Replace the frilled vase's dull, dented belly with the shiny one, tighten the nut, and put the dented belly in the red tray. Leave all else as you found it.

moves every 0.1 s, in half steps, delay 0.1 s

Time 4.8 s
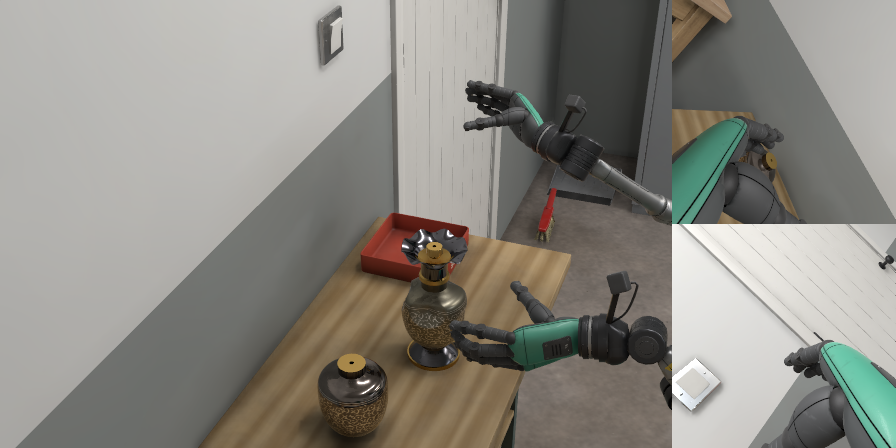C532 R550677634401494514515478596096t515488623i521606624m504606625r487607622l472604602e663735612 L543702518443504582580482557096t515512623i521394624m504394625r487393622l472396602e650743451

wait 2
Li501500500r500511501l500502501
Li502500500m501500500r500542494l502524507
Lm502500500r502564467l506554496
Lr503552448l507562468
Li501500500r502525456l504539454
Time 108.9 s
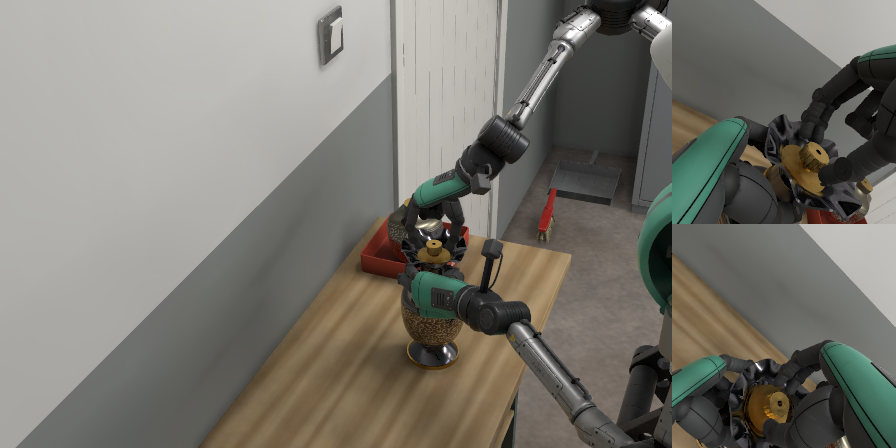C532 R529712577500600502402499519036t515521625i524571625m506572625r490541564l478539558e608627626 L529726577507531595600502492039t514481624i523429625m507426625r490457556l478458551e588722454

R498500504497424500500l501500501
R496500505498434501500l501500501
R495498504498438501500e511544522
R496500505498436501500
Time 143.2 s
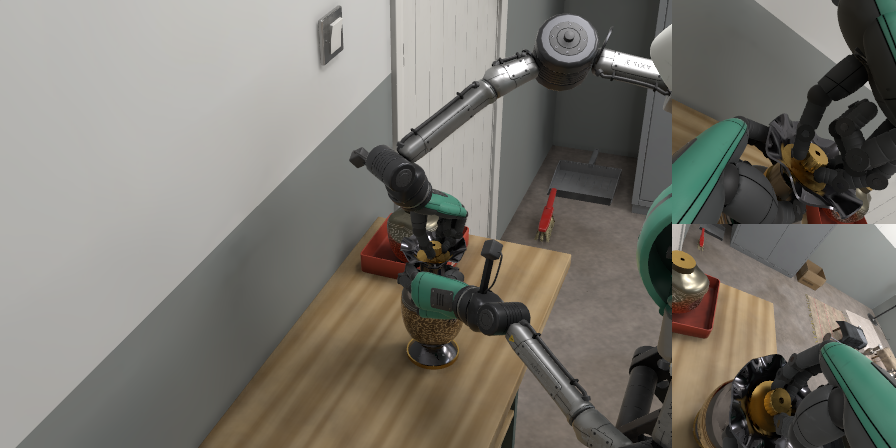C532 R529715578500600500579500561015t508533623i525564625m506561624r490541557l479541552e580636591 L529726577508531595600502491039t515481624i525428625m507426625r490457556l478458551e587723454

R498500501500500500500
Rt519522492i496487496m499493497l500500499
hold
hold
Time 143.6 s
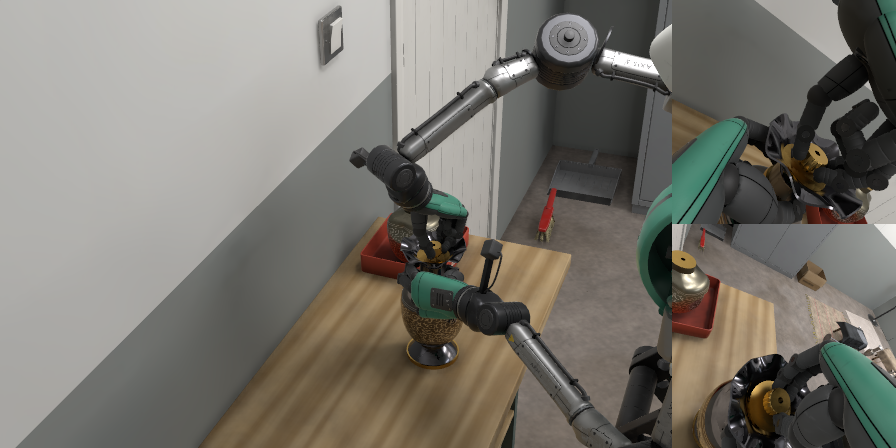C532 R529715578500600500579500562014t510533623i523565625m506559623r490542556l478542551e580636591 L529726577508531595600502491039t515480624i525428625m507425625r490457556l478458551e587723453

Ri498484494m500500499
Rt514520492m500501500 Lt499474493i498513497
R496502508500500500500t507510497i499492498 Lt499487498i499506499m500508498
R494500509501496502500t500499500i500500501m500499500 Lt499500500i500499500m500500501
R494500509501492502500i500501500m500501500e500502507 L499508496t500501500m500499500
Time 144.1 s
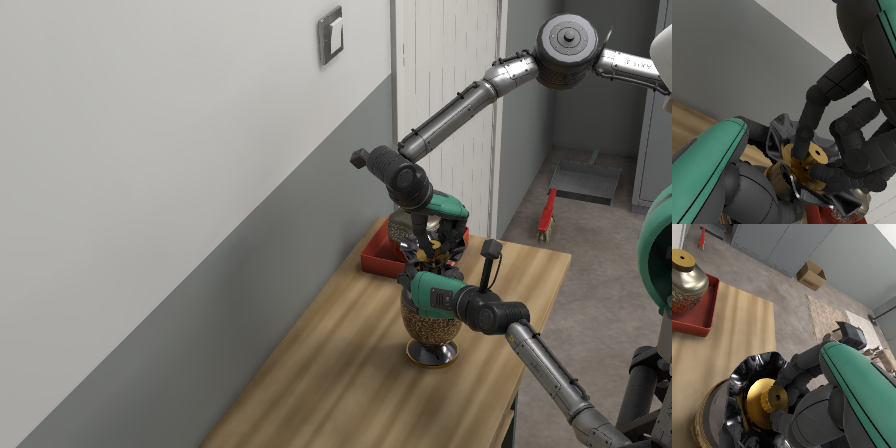C532 R529715577501600500579500562013t512533623i523566625m505557621r490543556l478541551e580636591 L529726577508531595600502491039t516480624i524427625m508425625r490457556l478458551e587723454

R496500508501488502500t501498500i500501500e501502509 L499504496t499502500i500499500m499499500
R498500504500486500500t501498500i500502499m500503500 L501500494t499502500i500499500m499499499
R497496502500486500500t501497500i500503500m500504501 L501498492t499503500i500498500m500498499
R498482501500490500500t502490501i500509500m500515503r500498503l500500503 L500498480t499509500i499491500m500492499r500500503l500501501
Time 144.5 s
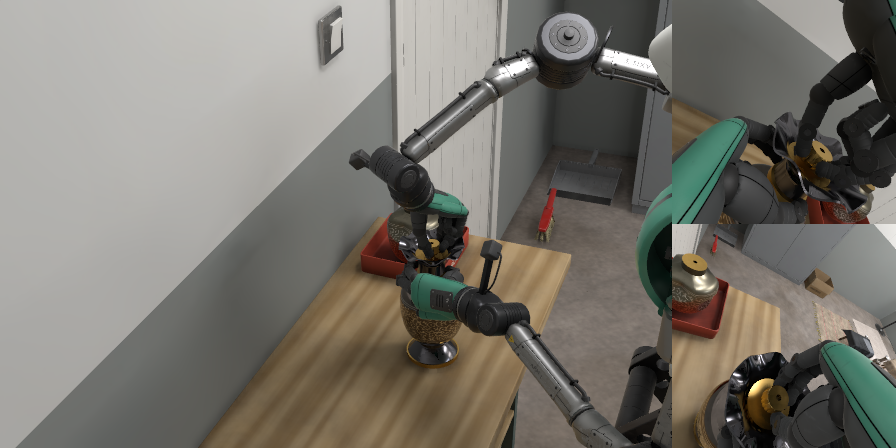C532 R529715578500600500574500568017t512531623i523568626m505557621r490543556l478541551e580636592 L529727576507532595600501492045t516483625i525425626m507421626r490457556l478458551e587723453

R498462501t502491501i500509500m501518504r500498506l500499503 L498496464t499513499i499484499m499486499r500502506l501502505
R506438505500492500500t502493501i501505500m502518503r500498506l501498506 L495494446t499516500i499483500m499484500r500501504l500502504
R514420509500484500500i501499500m501507502r500500503l500499503 L495494432501502502500t500511500i500489500m499491500r500502505l501501506
R527422520500472500500t501498500i501496500m500499500r500500502l501498503e539436533 L495490419i500496500m500497500r500501504
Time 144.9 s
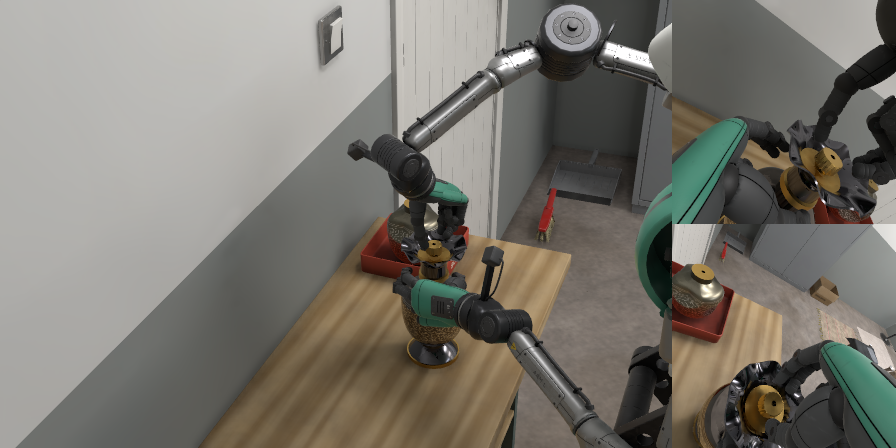C532 R529708579500600500570500572039t514522624i523577626m506575625r490540561l478540554e582632594 L528726570507532595600501492071t515495624i524410625m507408625r490458561l478460554e588721446

R540444530500460500500t501499500i500497500r500500502l501499503e549436543 L494486408t500501500r500502503l501501504
R549466536500450500500r500499503 L494480403r500501503l500500502
R551480539500448500500r500500502 L494478403
R551484539500448500500r500500502l500500501 L496480416l500500501
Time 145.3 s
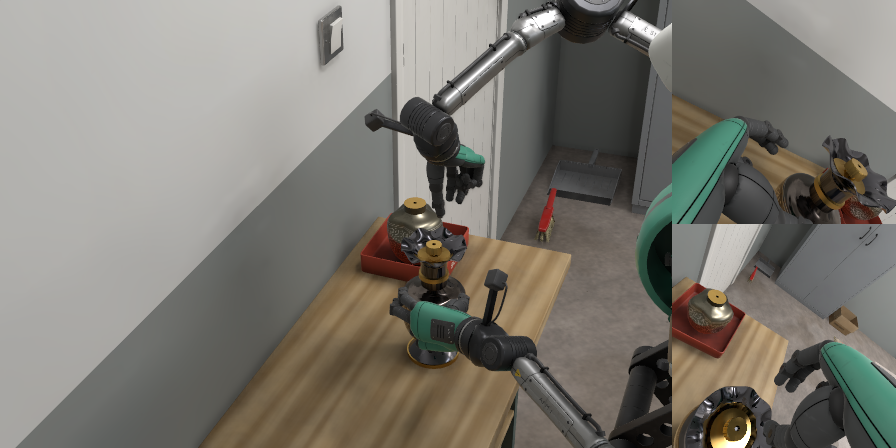C532 R536696584500600500549500587039t515520624i524573626m506574625r490540564l479539558e591619602 L527724551507531595600502492080t515501624i524406625m507405625r490460565l479461559e588712429

R551484539500448500500 L497486438
R550484538501446502500 L498492464
R550484541501446502500
R548484539500448500500
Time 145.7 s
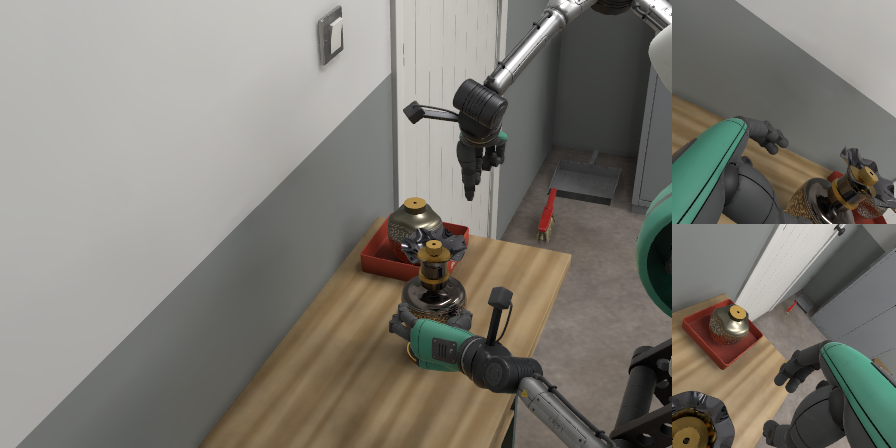C532 R546692592500600500513500599039t515520624i524573626m506574625r490540566l479539559e605613615 L526721537507531595600502492080t515501624i524406625m507405625r490460566l478461560e589702417

R547484537502452499500
R540486530502460499500
R531490522500470500500
R518494511500482500500 L499500498
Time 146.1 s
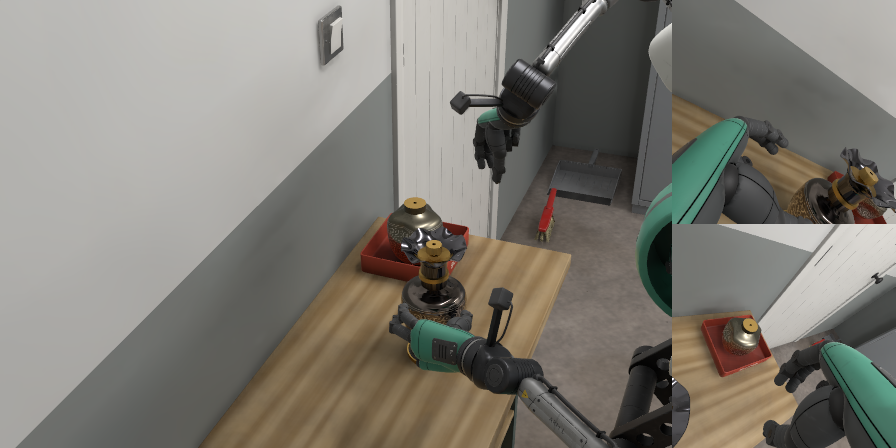C532 R556689599500600500478500598039t515520624i524573626m506574625r490540566l479539559e623613626 L526721537507531595600502492080t515501624i524406625m507405625r490460566l478461560e590702416

hold
hold
hold
R500500500500500500500
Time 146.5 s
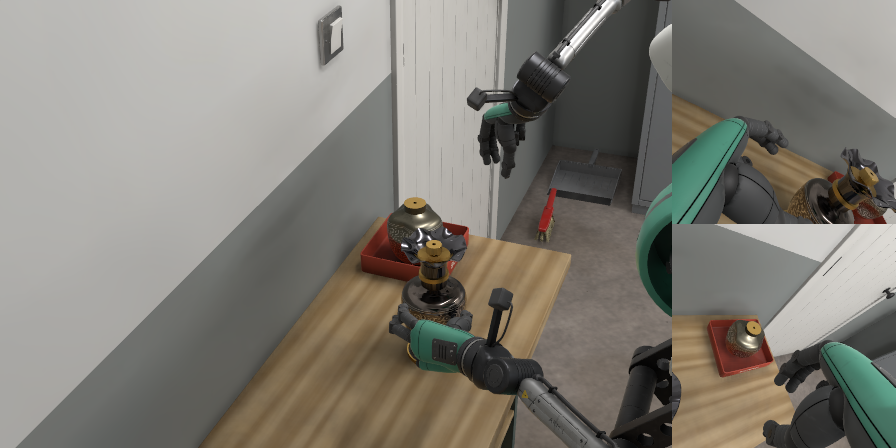C532 R558689601500600500470500596039t515520624i524573626m506574625r490540566l479539559e628614629 L526721537507531595600502492080t515501624i524406625m507405625r490460566l478461560e589702416

hold
hold
hold
hold
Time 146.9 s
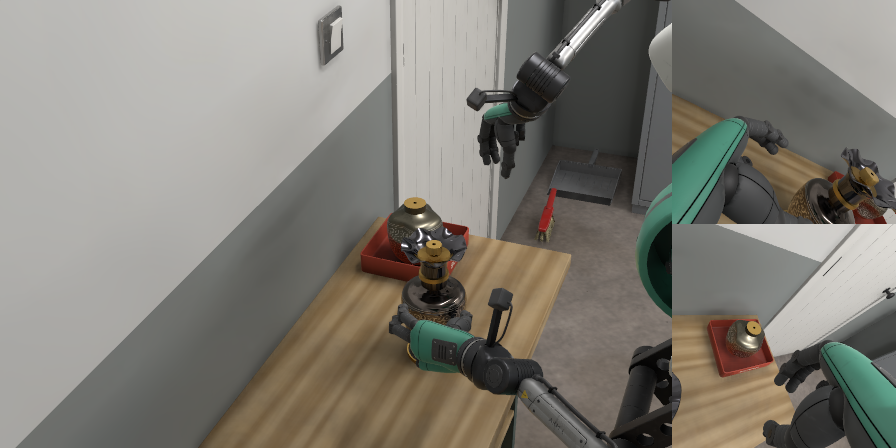C532 R558689601500600500470500595039t515520624i524573626m506574625r490540566l479539559e628614629 L526721537507531595600502492080t515501624i524406625m507405625r490460566l478461560e589702416

hold
hold
hold
hold
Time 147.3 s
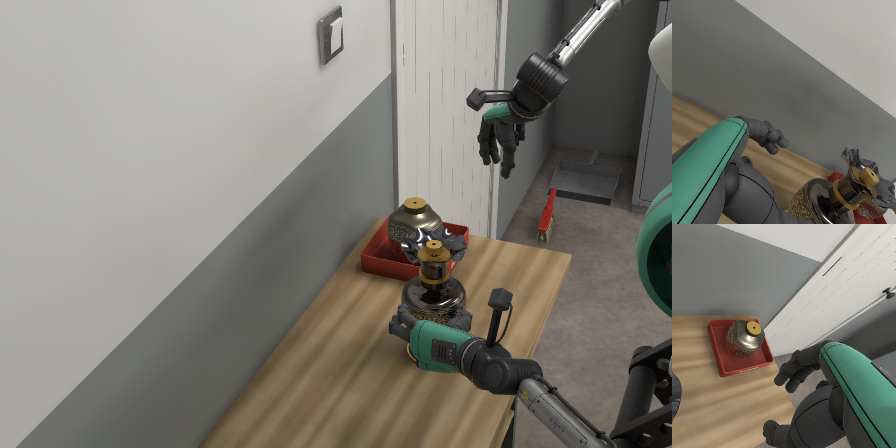C532 R558689601500600500470500596039t515520624i524573626m506574625r490540566l479539559e628614629 L526721537507531595600502492080t515501624i524406625m507405625r490460566l478461560e589702416

hold
hold
hold
hold
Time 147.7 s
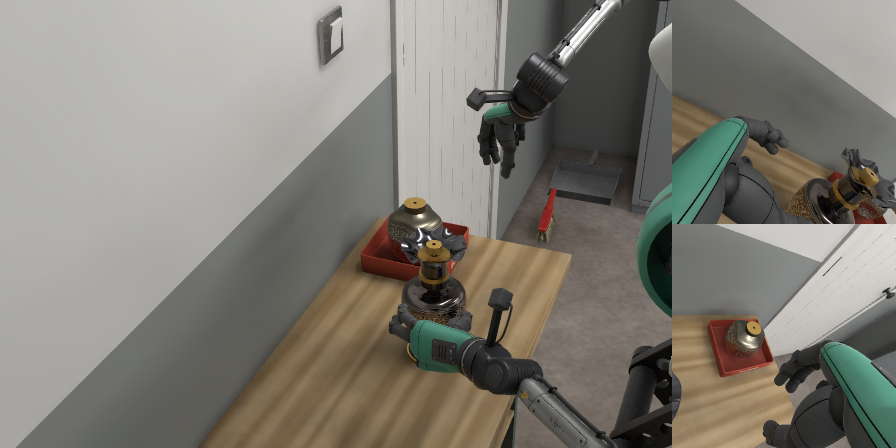C532 R558689601500600500470500596039t515520624i524573626m506574625r490540566l479539559e628614629 L526721537507531595600502492080t515501624i524406625m507405625r490460566l478461560e589702416

done
